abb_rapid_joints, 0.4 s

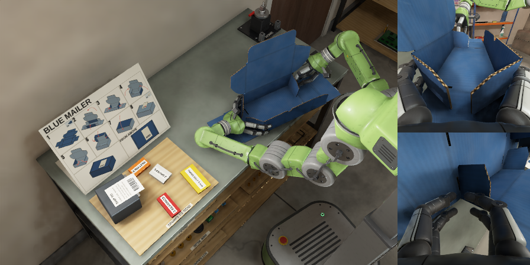R joints 13 -5 45 60 82 -114 -45, 555 -127 39, 23 66 -72, 17 70 70, 13, tips 18 -21 146, 18 8 143, -18 20 146, -18 -21 147. L joints 23 8 31 36 124 -134 28, 503 124 39, 6 -98 -17, -100 -5 -5, 126, tips 18 88 138, 18 -87 138, -18 -85 139, -18 89 136. Torso joints 738. Base. Camera -193 823 1338, 47 -29 -83, -53 -85 0
T_ROB_R: MoveAbsJ [12.8,-5.1,44.9,60.4,81.6,-113.8,-44.5], vmax, fine, tool0;
T_ROB_R: g_MoveTo 13.2;
T_ROB_R: Set_thumb [18.3,-20.8,146.3];
T_ROB_R: Set_index [18.4,8.5,142.6];
T_ROB_R: Set_middle [-18.4,20.2,146.0];
T_ROB_R: Set_ring [-18.4,-21.0,146.8];
T_ROB_L: MoveAbsJ [23.1,8.0,30.6,36.1,124.4,-134.1,27.5], vmax, fine, tool0;
T_ROB_L: g_MoveTo 126.1;
T_ROB_L: Set_thumb [18.1,87.6,137.7];
T_ROB_L: Set_index [18.4,-86.6,137.7];
T_ROB_L: Set_middle [-18.4,-85.4,139.1];
T_ROB_L: Set_ring [-18.4,89.1,136.3];
Set_torso [738.3];
Set_base [0.0,0.0,0.0];

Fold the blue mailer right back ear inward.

T_ROB_R: MoveAbsJ [17.4,-2.2,45.0,55.7,87.0,-121.8,-46.6], vmax, fine, tool0;
T_ROB_R: g_MoveTo 34.6;
T_ROB_R: Set_thumb [18.3,-20.3,146.3];
T_ROB_R: Set_index [18.4,30.6,148.2];
T_ROB_R: Set_middle [-18.4,21.4,147.0];
T_ROB_R: Set_ring [-18.4,-21.0,146.9];
T_ROB_L: MoveAbsJ [22.4,6.8,30.9,37.5,123.6,-131.8,26.9], vmax, fine, tool0;
T_ROB_L: Set_thumb [18.1,78.3,143.0];
T_ROB_L: Set_index [18.4,-75.7,143.2];
T_ROB_L: Set_middle [-18.4,-72.3,145.1];
T_ROB_L: Set_ring [-18.4,74.4,143.7];
